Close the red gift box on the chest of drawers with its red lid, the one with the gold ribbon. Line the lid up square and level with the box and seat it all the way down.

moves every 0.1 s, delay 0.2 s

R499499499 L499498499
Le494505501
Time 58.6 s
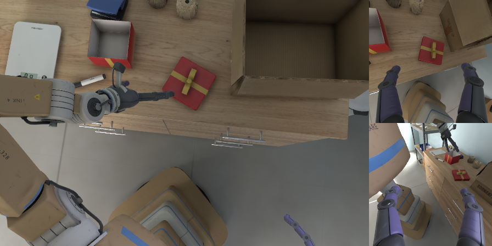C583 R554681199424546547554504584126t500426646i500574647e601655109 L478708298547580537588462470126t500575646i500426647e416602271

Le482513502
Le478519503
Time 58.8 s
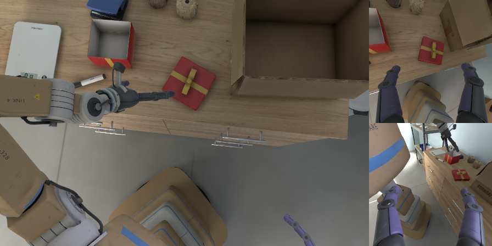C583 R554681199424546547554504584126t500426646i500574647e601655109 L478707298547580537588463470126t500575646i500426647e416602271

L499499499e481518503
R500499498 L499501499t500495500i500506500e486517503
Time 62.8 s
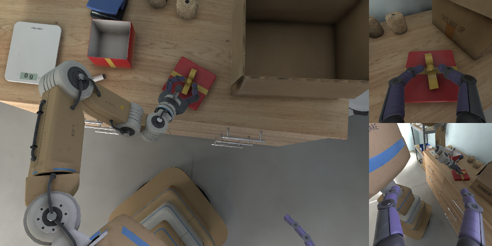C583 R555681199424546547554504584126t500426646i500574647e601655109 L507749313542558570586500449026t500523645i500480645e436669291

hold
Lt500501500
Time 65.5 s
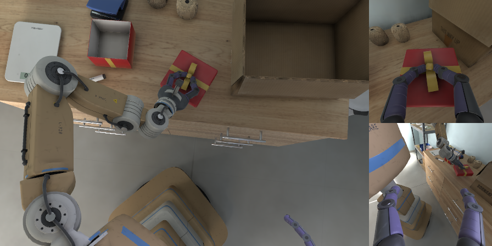C583 R555681199424546547554504584126t500426646i500574647e601655109 L507737314542558570586500449010t500512645i500485646e430665291

L465474515500492500500
L461473517500491500500
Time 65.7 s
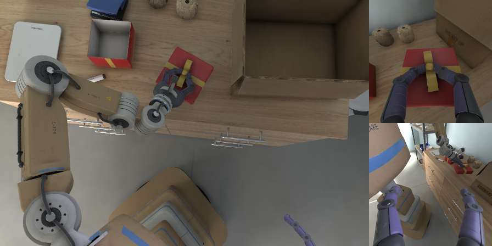C583 R555681199424546547554504584126t500426646i500574647e601655109 L503733317540558571587500451010t500512645i500485646e426663291

L459474519500490501500
L457478521500489501500
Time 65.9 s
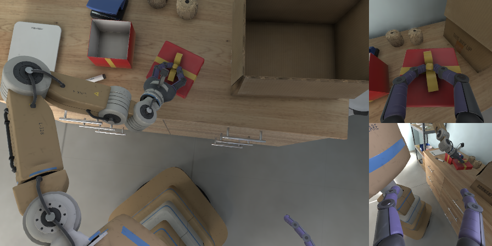C583 R554681199424546547554504584126t500426646i500574647e601655109 L495727321535558573590500457010t500512645i500485646e418660289

L453483523500488501500
L453490522500488501500
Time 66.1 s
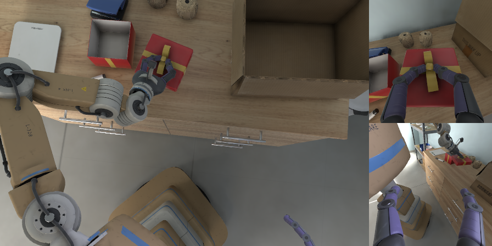C583 R554681199424546547554504584126t500426646i500574647e601655109 L486722325530558576593500463010t500512645i500485646e412656287

L452495523500489501500
L453499522500490501500
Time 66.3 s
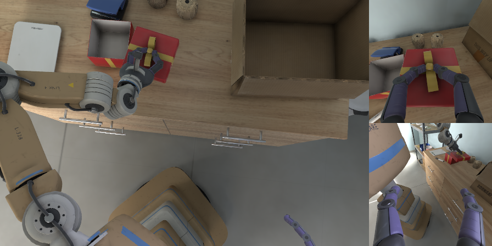C583 R555681199424546547554504584126t500426646i500574647e601655109 L476719330523558578596500472010t500512645i500485646e407653285

L454501522501489500500
L455505521501490500500
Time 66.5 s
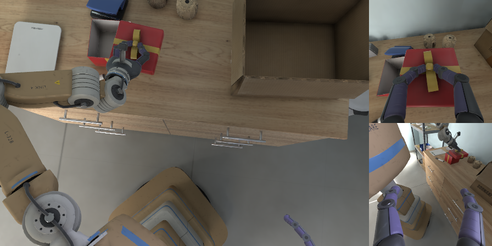C583 R554681199424546547554504584126t500426646i500574647e601655109 L465719335516559579598501479010t500512645i500485646e401651281

L459508518500492500500
L469509514
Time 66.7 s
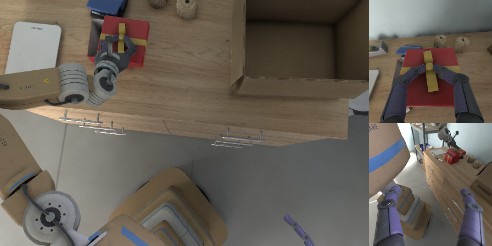C583 R554681199424546547554504584126t500426646i500574647e601655109 L455720340510558581599501487010t500512645i500485646e396649278

L481509508
L490505503
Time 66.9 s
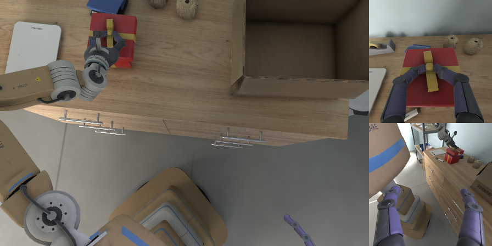C583 R554681199424546547554504584126t500426646i500574647e601655109 L447722345506559581600501492010t500512645i500485646e394648276

hold
hold
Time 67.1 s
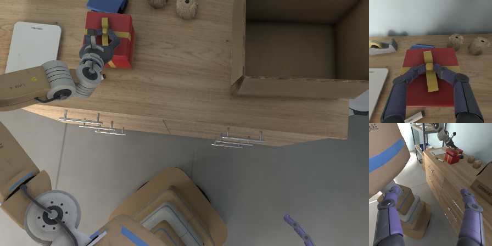C583 R554681199424546547554504584126t500426646i500574647e601655109 L443724346505559581600501492010t500512645i500485646e393647275

hold
hold
hold
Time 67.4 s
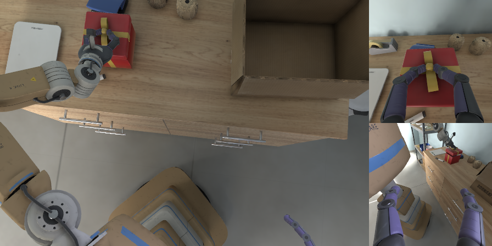C583 R554681199424546547554504584126t500426646i500574647e601655109 L443724346506559581600501492010t500512645i500485646e392647275

hold
L501497499
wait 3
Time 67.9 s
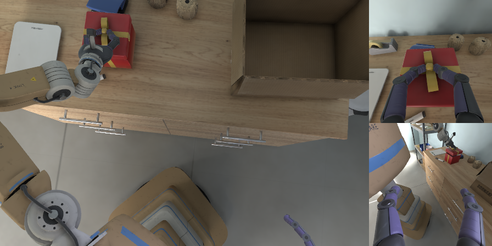C583 R554681199424546547554504584126t500426646i500574647e601655109 L443724347506559581600501492010t500512645i500485646e393647275

L500499498
L500501498501499501500
L500503498
L500503499
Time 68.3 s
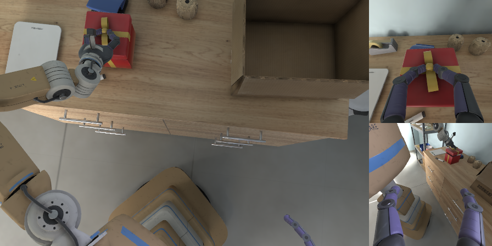C583 R554681199424546547554504584126t500426646i500574647e601655109 L444724346506559581600501492010t500512645i500485646e393647275

L500503499
L500503498501500500500
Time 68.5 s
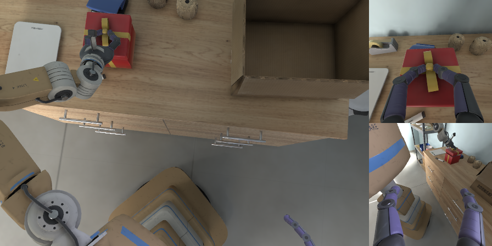C583 R554681199424546547554504584126t500426646i500574647e601655109 L444725346505558581600502493010t500512645i500485646e393648276

L500503498
L500504498
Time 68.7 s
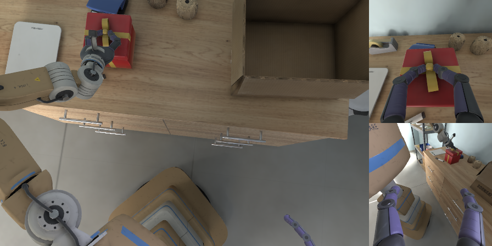C583 R554681199424546547554504584126t500426646i500574647e601655109 L444726347504558581600502493010t500512645i500485646e394648276

L499504499
L499504499
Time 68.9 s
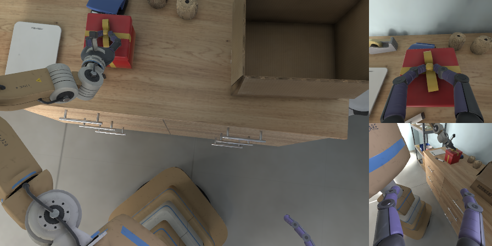C583 R554681199424546547554504584126t500426646i500574647e601655109 L444727346504558582600502493010t500512645i500485646e394649277

L500504498
L500504498
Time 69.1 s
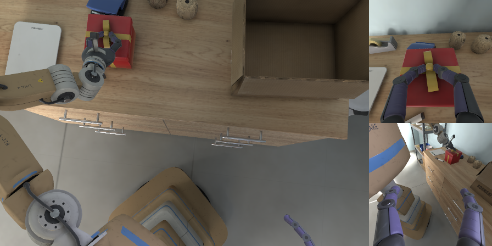C583 R554681199424546547554504584126t500426646i500574647e601655109 L444729346504558582600502493010t500512645i500485646e395649277

L500504498
L500504498
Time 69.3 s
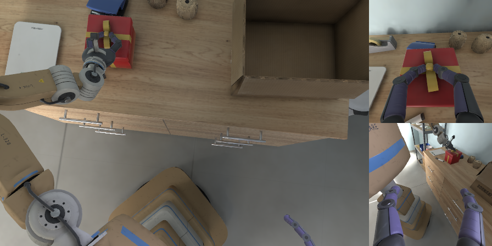C583 R554681199424546547554504584126t500426646i500574647e601655109 L444730346504557582600502493010t500512645i500485646e396650277

L500504499
L499503499
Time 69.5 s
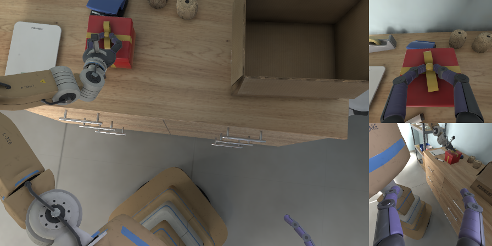C583 R554681199424546547554504584126t500426646i500574647e601655109 L444731346504558582600502493010t500512645i500485646e396650278

L500503498
L500504498
